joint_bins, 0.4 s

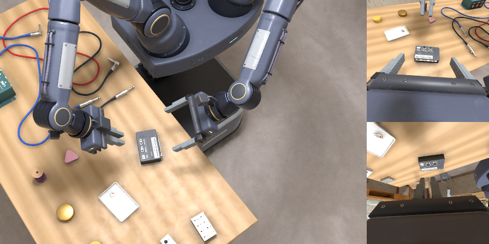R joints 85 17 34 90 12 77 -121, 326 -478 128, 28 54 -79, -89 46 1, 13. L joints -36 67 12 67 36 48 85, 378 -336 107, -35 -74 -57, -91 42 0, 110. Torso joints 437. Camera 830 -679 1280, -34 29 -89, 59 80 3

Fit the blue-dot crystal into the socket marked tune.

done
